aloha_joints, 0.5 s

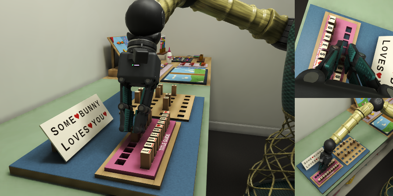R joints 110 4 66 78 -65 -48 1, 823 276 846, 17 40 -90, 91 -42 -1, 15. Torso joints 462. Camera 866 703 1036, -16 -94 -30, -99 16 1
[1.917, 0.074, 1.158, 1.362, -1.128, -0.846, 0.013, 0.13, 0.462]

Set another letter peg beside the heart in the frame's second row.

[1.924, 0.078, 1.159, 1.366, -1.123, -0.849, 0.012, 0.23, 0.462]
